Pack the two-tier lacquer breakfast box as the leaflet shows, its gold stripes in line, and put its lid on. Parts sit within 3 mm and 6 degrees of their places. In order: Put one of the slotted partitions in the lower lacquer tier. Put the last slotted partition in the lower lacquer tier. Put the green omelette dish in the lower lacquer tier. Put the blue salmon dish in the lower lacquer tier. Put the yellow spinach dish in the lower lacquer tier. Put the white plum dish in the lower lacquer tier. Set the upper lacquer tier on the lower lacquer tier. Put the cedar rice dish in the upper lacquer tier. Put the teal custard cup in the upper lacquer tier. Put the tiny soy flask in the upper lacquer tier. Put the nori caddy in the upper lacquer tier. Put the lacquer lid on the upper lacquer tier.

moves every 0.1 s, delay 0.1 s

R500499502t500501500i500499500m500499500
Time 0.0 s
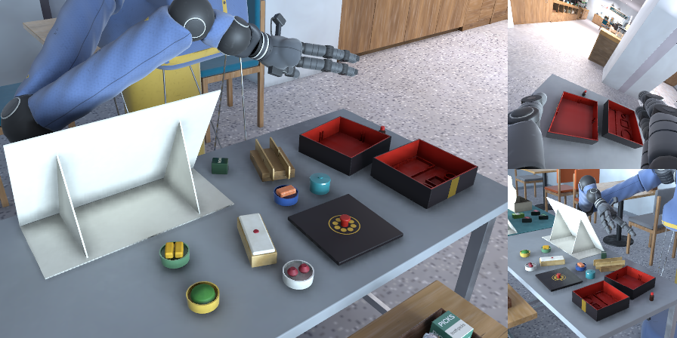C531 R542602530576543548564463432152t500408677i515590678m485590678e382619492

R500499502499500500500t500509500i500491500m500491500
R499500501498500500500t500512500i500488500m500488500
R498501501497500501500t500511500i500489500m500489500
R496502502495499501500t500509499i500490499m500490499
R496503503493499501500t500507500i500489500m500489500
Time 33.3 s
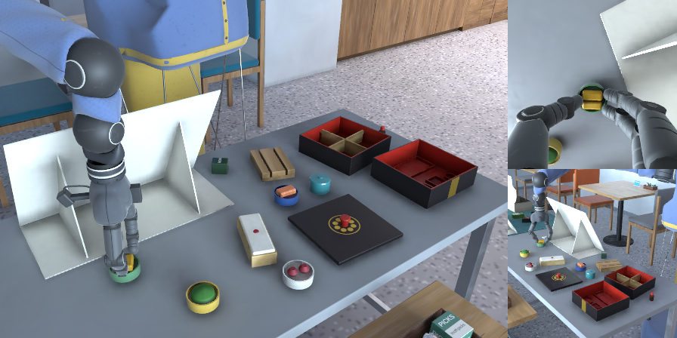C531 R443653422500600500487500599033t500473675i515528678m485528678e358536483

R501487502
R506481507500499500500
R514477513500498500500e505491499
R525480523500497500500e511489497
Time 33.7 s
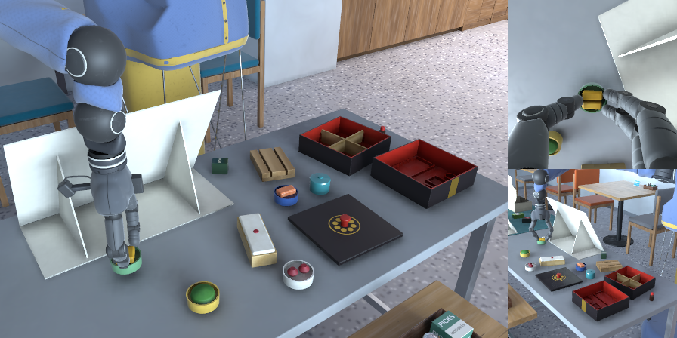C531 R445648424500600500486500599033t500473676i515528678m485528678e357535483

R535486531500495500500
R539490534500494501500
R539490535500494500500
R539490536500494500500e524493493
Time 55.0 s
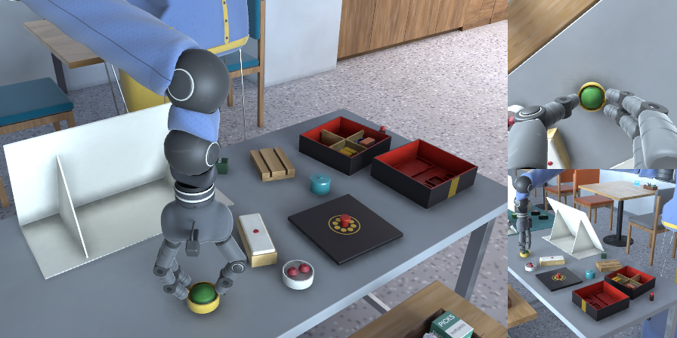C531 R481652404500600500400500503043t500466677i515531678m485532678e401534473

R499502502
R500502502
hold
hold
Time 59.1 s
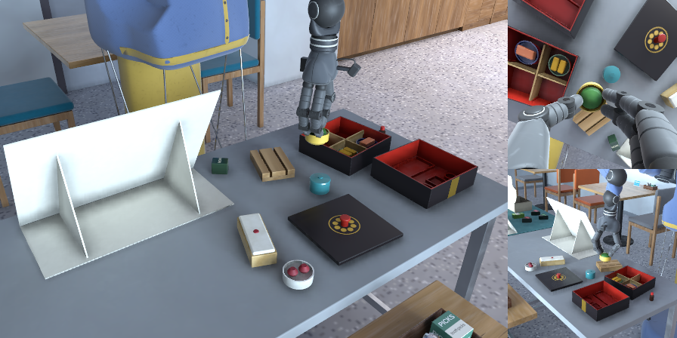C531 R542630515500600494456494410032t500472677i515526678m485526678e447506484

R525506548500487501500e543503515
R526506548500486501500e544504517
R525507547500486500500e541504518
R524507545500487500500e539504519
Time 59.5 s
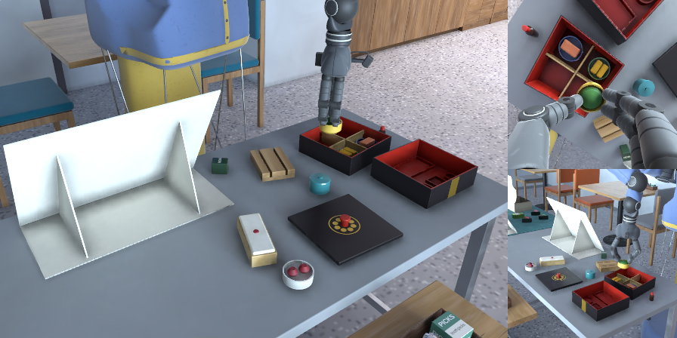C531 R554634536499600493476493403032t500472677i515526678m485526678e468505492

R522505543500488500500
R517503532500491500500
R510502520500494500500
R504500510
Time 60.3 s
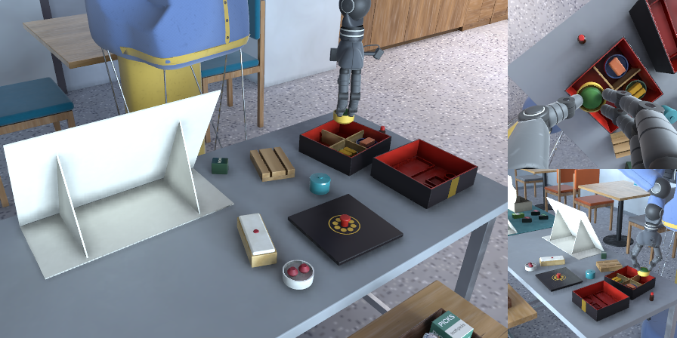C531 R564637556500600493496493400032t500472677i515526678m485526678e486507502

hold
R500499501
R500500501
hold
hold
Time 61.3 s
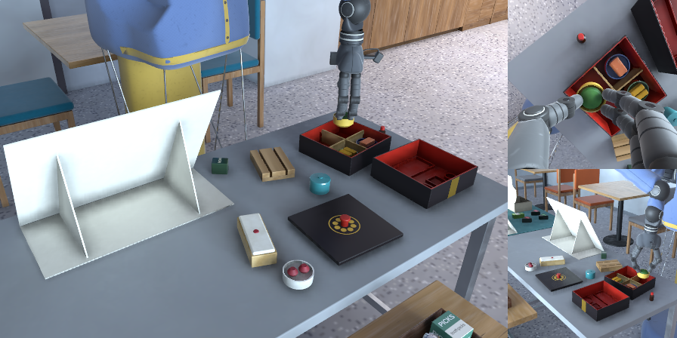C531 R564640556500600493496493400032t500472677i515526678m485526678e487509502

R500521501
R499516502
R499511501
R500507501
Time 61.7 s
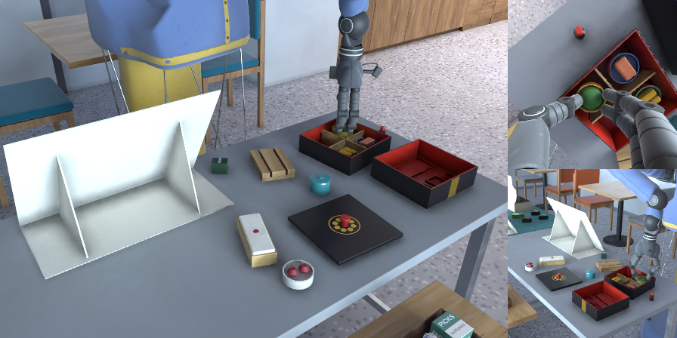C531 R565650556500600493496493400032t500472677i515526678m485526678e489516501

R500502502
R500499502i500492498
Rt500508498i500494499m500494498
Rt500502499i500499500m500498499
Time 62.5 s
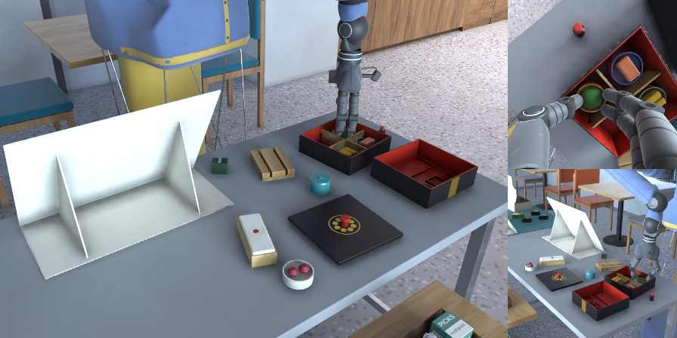C531 R565652556500600493496493400033t500472677i515527678m485527678e489517501

Rt500498500
hold
hold
R500491501
R500481500500501500500t500496500i500504500m500504500e495487501
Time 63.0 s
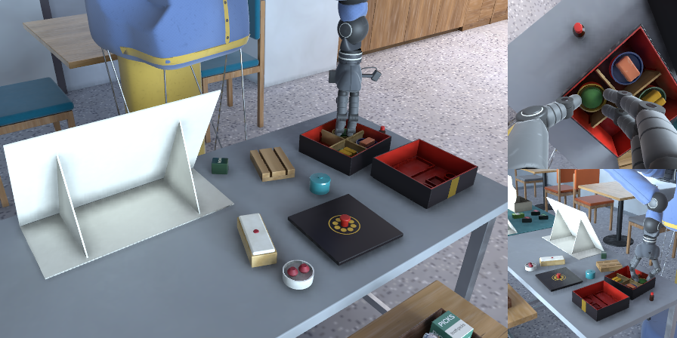C531 R564651556500600493496493400036t500470677i515528678m485528678e489517501

R496474495499503499500t500497500
R492473486498506498500t500498500
R485482471498513495500
R478494458497519493500
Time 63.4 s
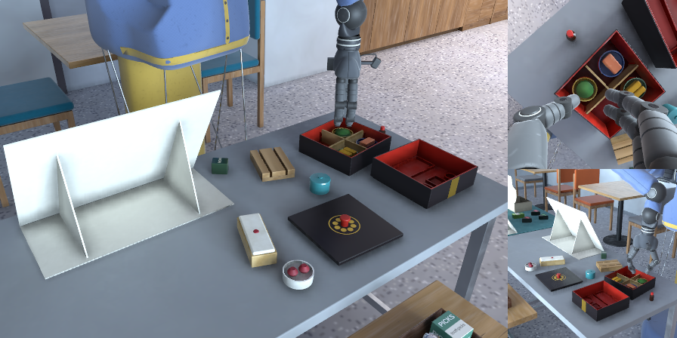C531 R562641551503600491488491401042t500467677i515531678m485531678e484510500

R475500452496521492500
R475500452496521491500e451504475
R476499453497521490500e449505477
R477498454498521490500e447508478
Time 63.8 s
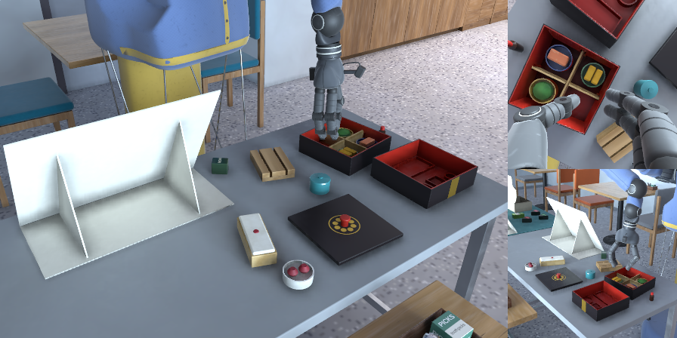C531 R552641529512598484457491410043t500467677i515532678m485532678e463511488

R476500453498521490500e447511480
R477500452498521490500
R479499452499520491500
R481499452500520491500
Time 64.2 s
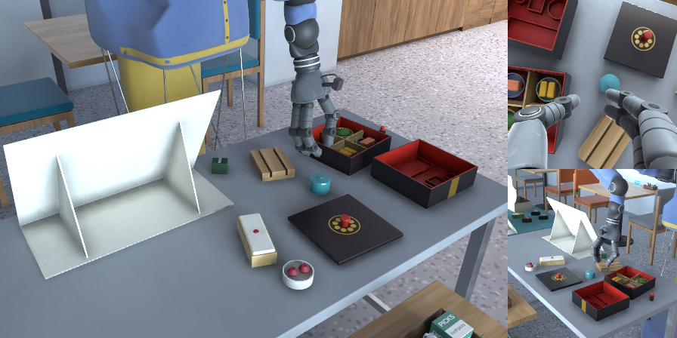C531 R541641507521595477429499429043t500467677i515532678m485532678e439514480

R483499451500520491500e454513491
R483499451501520492500e459511494
R485499450501520493500e460513494
R486499450501520493500e466513496
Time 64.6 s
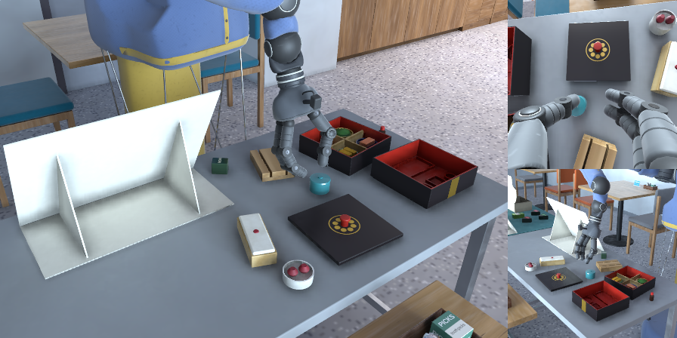C531 R533641484525593472412510454043t500467677i515532678m485532678e419519476

R487499449502520493500e469513497
R489498449502520493500e474512498
R490498448502520494500e481512498
R491499448502520494500e486510499
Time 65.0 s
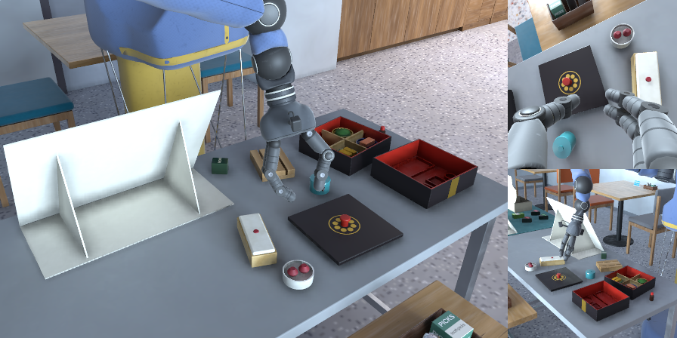C531 R528641460526591468404521484043t500467677i515532678m485532678e406524474

R491499447502520494500
R491499448502520494500
R492498450501520494500
R492498454501518494500
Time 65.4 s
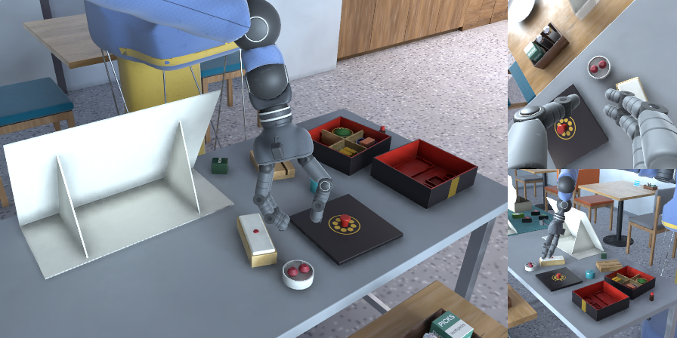C531 R524641436523591465406530515043t500467677i515532678m485532678e401528474

R494498466501513496500
R496498479500508497500
R499498492499504498500
hold
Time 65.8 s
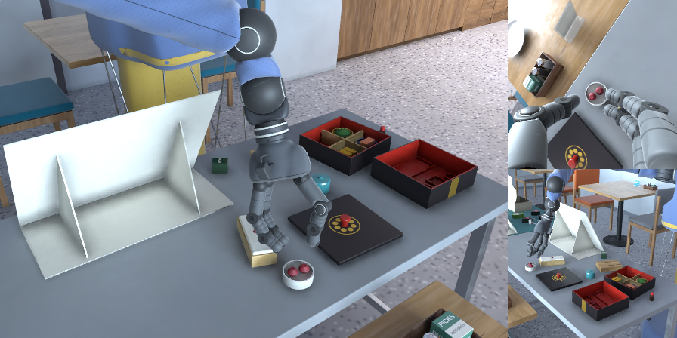C531 R521641422522590463412535533043t500467677i515532678m485532678e400531474

R501498502
hold
hold
hold
R500500500503500502500e511499499
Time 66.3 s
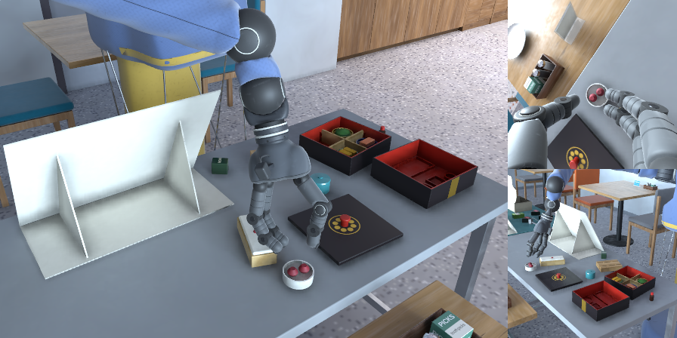C531 R522641422522590462412536532043t500467677i515532678m485532678e400531474

R501501499507500504500e519497499
R504504496511500507500
R504507494516500510500
R505508493519500512500
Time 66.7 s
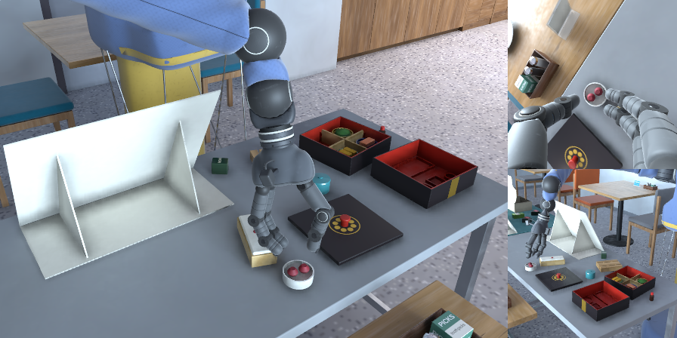C531 R522643421517594471410527535043t500467677i515532678m485532678e407530473

R505508494519500511500
R504509496513501508500
R501511498507501505500
R500509500503500503500
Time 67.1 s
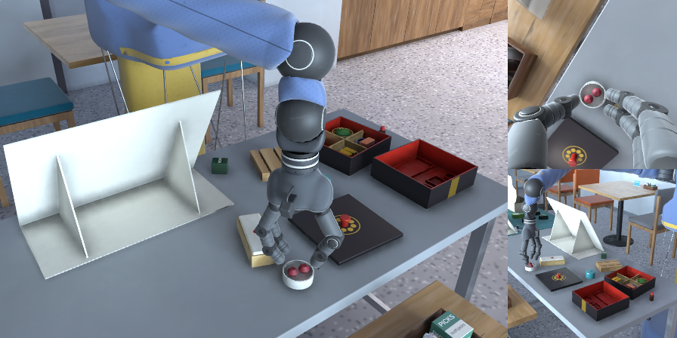C531 R523648418502600497408503540043t500467677i515532678m485532678e429532474

R500506501
hold
R500500502500500500500
hold
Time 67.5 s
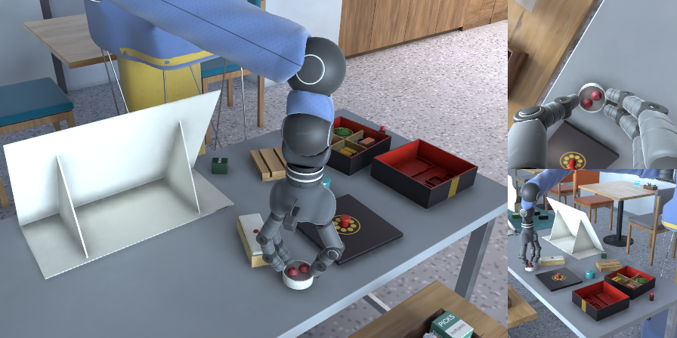C531 R524652418500600500408500540043t500467677i515532678m485532678e434535475

hold
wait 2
R500497501
hold
R499497502
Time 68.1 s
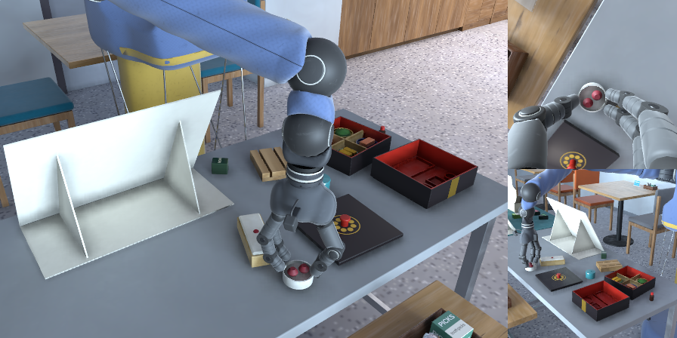C531 R524652418500600500408500540043t500467677i515532678m485532678e434535475

hold
hold
hold
R500501502
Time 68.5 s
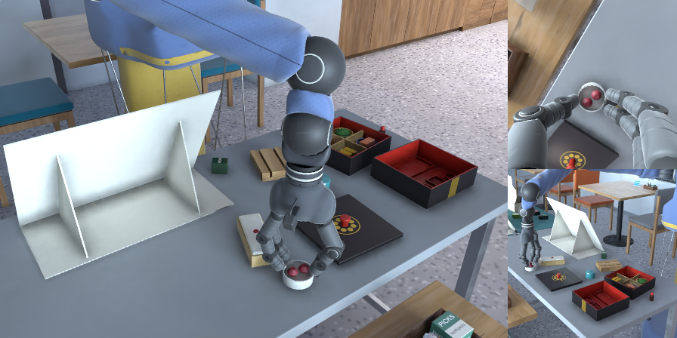C531 R524651418500600500408500540043t500467677i515532678m485532678e434535475

R500503503
hold
hold
Rt500504500i500496500m500495500
Rt500510500i500490500m500494500
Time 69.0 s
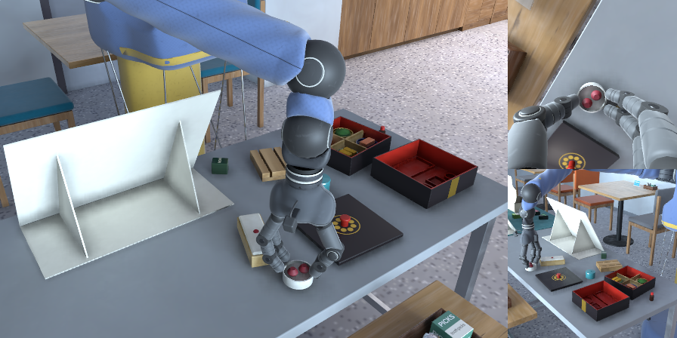C531 R524653419500600500408500540043t500467677i515532678m485532678e434535475

Rt500505500i500495500
Rt500505500i500495500m500494500
Rt500501500i500498500m500499500
Rt500505499i500496499m500496499
Rt500509497i500493498m500494498
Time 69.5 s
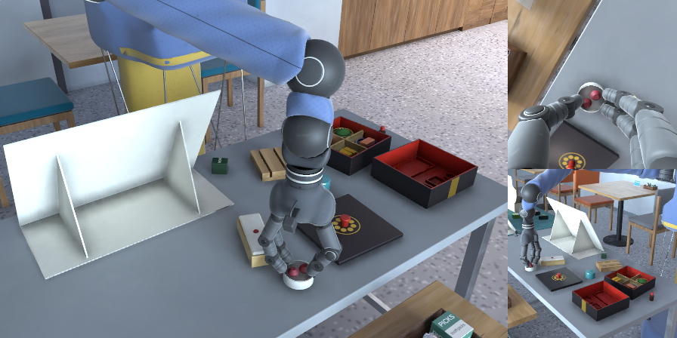C531 R524653419500600500408500540032t500472677i515526679m485526679e434535475

Rt500511496i500491497m500492497
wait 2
R499492501
R500486503500501500500
R502479509500505500500
R503476518500511500500
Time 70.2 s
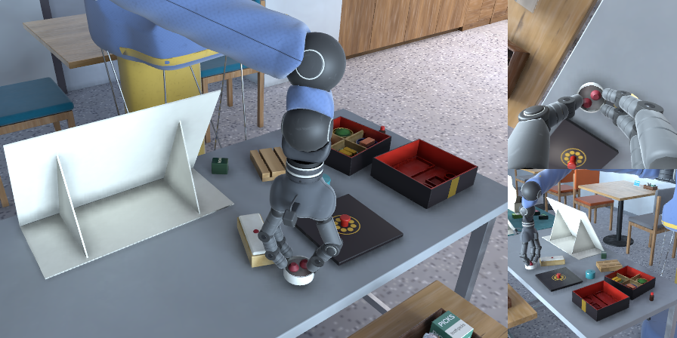C531 R524649419500600500409500541032t500472677i515526679m485526678e433534475

R506478532500519500500e492492500
R508483543500527500500e493487501
R510485548501530500500e494490501
R510485549501530500500e496491501
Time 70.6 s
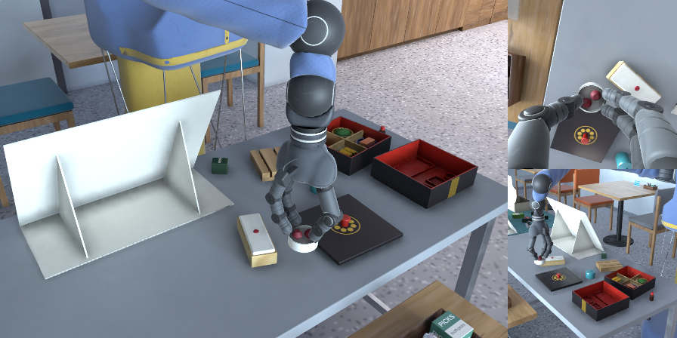C531 R527641434501600499427501569032t500472677i515526679m485526678e428528475

R510486549501531500500e499489502
R510486549502531500500e501485503
R510486549502531500500e503484504
R510485549501531500500e504489503
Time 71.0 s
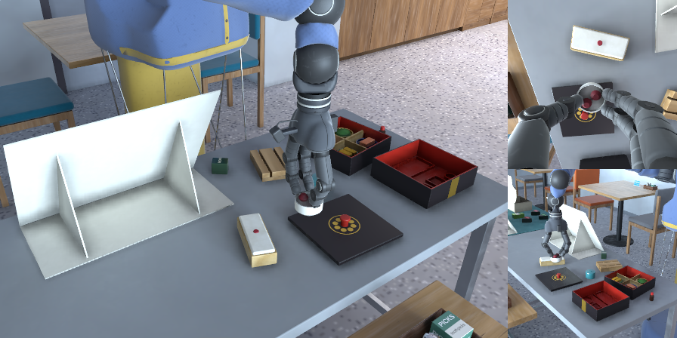C531 R531635455502600499467501594032t500472677i515526679m485526678e426522476

R510486550502531500500e506487504
R510486549502530499500e506490503
R510485549502530499500e506495502
R510486549502531500500e511487505
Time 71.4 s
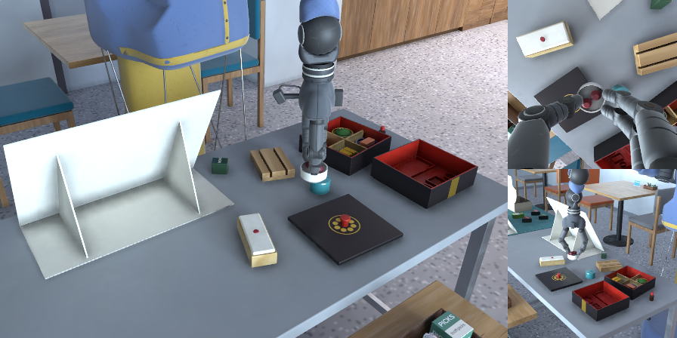C531 R535630477503600499514500599032t500472677i515526679m485526678e427515477

R510488549502531500500e514486506
R510489549502531500500e512496503
R510494549502531500500e514504501
R510499549502531499500e515505501
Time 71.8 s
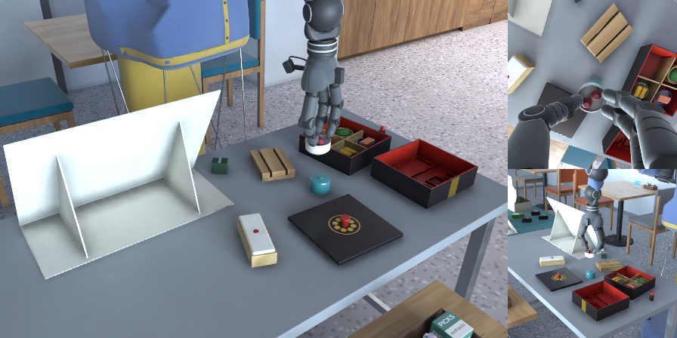C531 R540625498504600499558498581032t500472677i515526679m485526678e432510480

R510504549503530499500e519496505
R510507549503531500500e523496506
R510511548502531500500e526507504
R509516548502530499500e525516502
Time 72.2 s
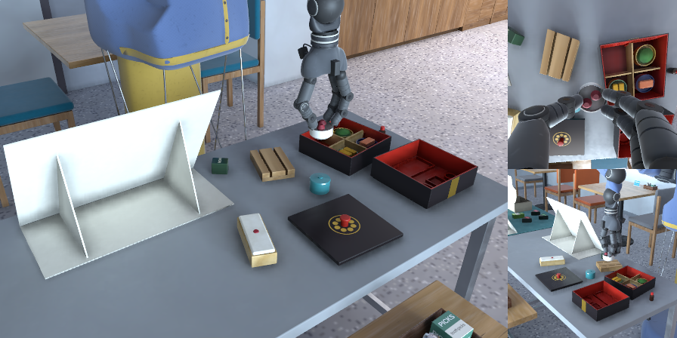C531 R544628519506600500589495545032t500472677i515526679m485526678e442509482

R508517547502529499500
R508515543502527499500
R506511532502521500500
R504506521502513500500
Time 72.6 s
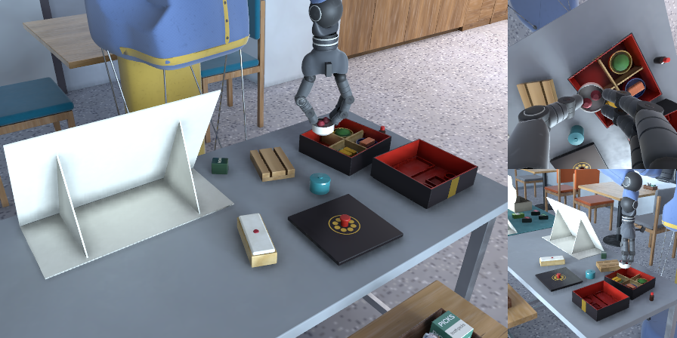C531 R548636538507600499600493504032t500472677i515526679m485526678e454515484

R501502510501506499500
R500500504
hold
hold
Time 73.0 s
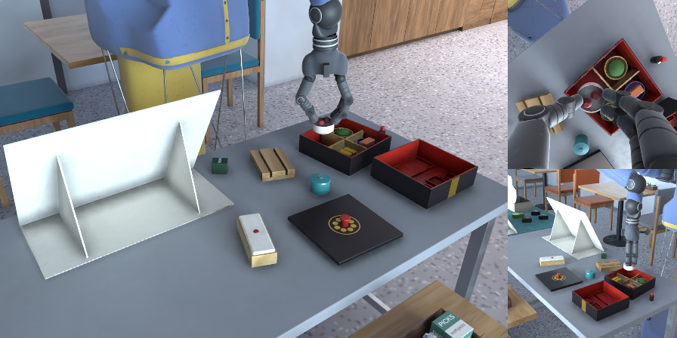C531 R549637542508600500600493496032t500472677i515526679m485526678e457518484

hold
hold
R500499501
hold
R500499501
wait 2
R500505501
R499512500e503507500
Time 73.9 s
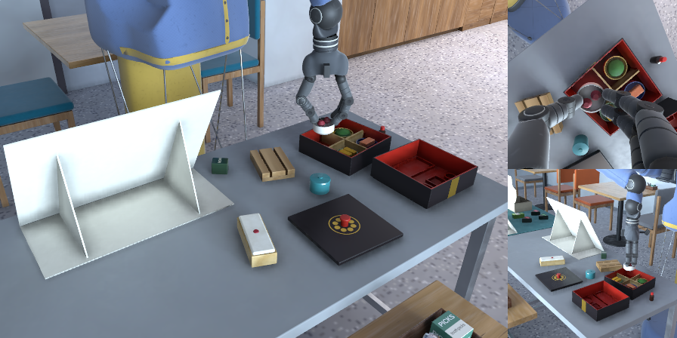C531 R549637542507600500600493496032t500472677i515526679m485526678e457518484

R499519500
R500522501500501500500
R500520502
R500515501
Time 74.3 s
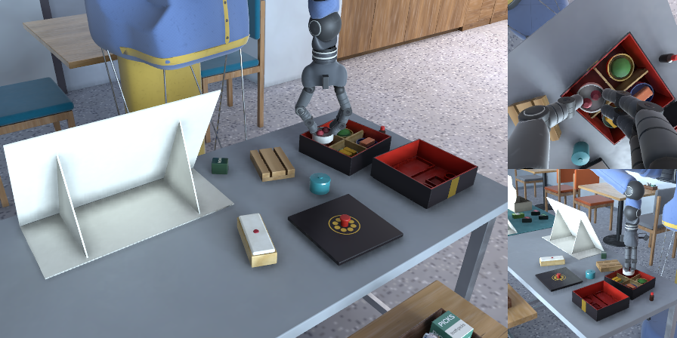C531 R549646541507600500600493495032t500472677i515526679m485526678e459523483

R500510501
R499506502
R500502501
R500500501
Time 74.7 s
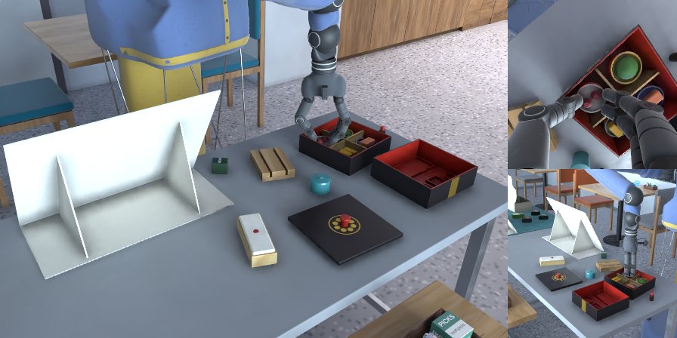C531 R549651541507600500600493495032t500472677i515526679m485526678e460527483

R500499501t500508497i500494498m500494498
Rt500503499i500498499m500498499
Rt500499500i500501500m500501500
Rt500498500
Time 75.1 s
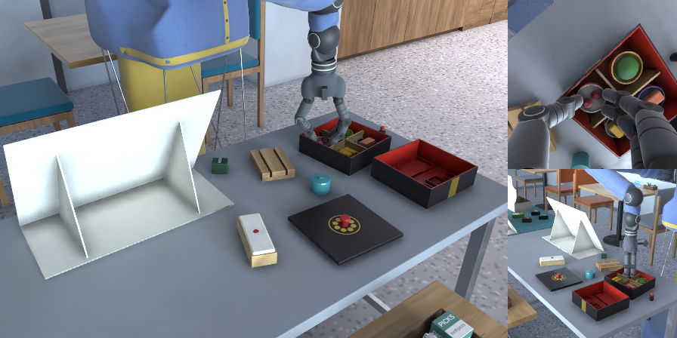C531 R549652541507600500600493495032t500472677i515526679m485527678e460527483

Ri500502500m500501500
Ri500501500
hold
hold
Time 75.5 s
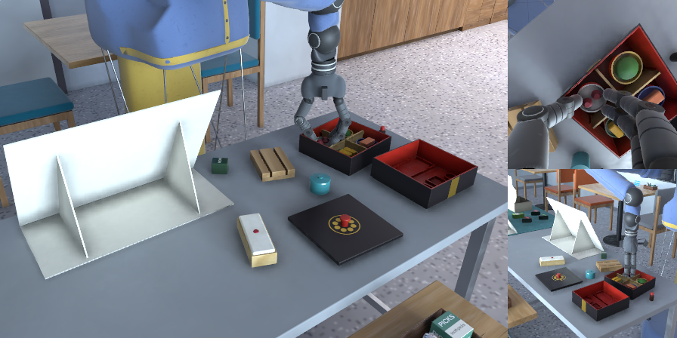C531 R549652541507600500600493495034t500471676i515528679m485527678e460527483

R500491501
R501481501499500500500t500495501i500504500m500504500e497487501
R505471498498498498500t500487500i500512500m500512500e496480503
R512466494497495496500t500480500i500520500m500520500e493480502
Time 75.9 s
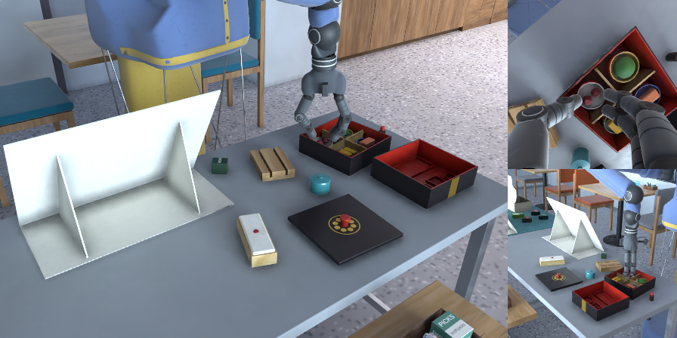C531 R549648541507600500600493495036t500470677i515528679m485528678e460524483

R524470485494491493500t500475500i500525500m500526500e495483502
R535477478490488489500t500474500i500528500m500528500e497487502
R540481475489487488500t500474499i500528499m500528499e499492502
R541482474488486489500t500474499i500525499m500527499e499494501
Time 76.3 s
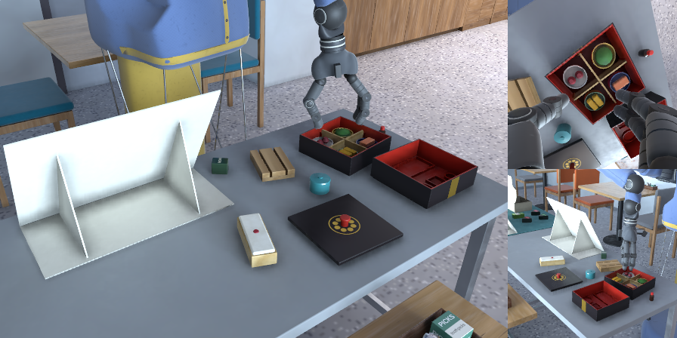C531 R559635534518598492598482509088t500444677i515554679m485554679e458516485

R542485473488485491500t500472499i500527499m500528499e504497502
R543490473489485493500i500518500e508500503
R543495472490486495500t500491501i500512500e512503504
R543499472491486498500t500498500i500503500e515505505
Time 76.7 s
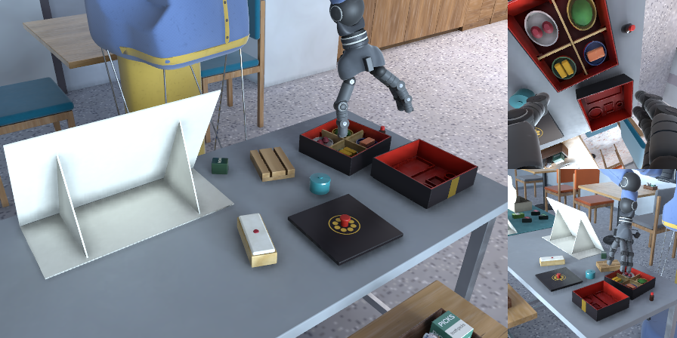C531 R578629522533593483590474534152t500410676i515587678m485589678e461513487

R543501473492486499500e519506507
R540502475493488500500e520507507
R530501481495491500500t500499500e517506506
R519500488497494500500t500499500
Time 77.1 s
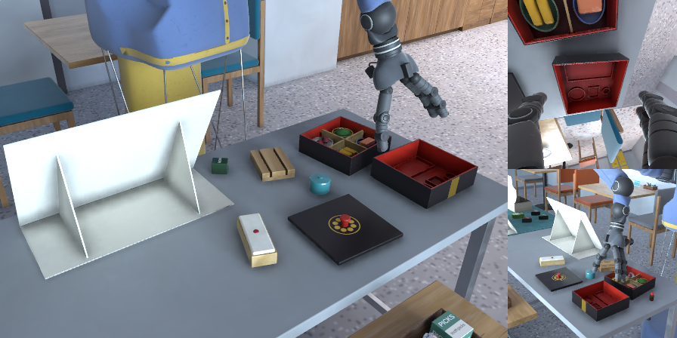C531 R597629509537590479581479555152t500409677i515590678m485591678e469514490

R508500495498497499500
hold
hold
hold
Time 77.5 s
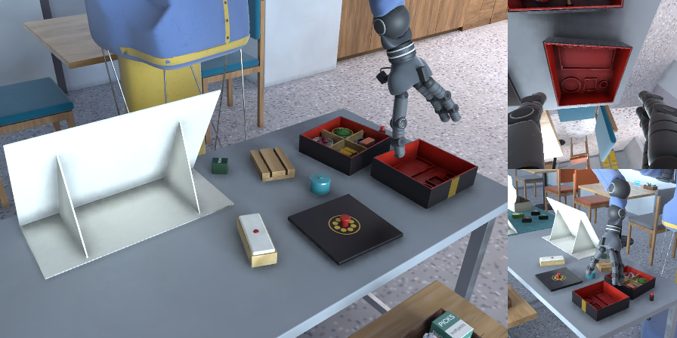C531 R602630505539590479578481560152t500408677i515590678m485591678e472515491

hold
Rt500496497i500505497m500504498
Rt500487492i500514492m500514493
Rt500478485i500523486m500522487
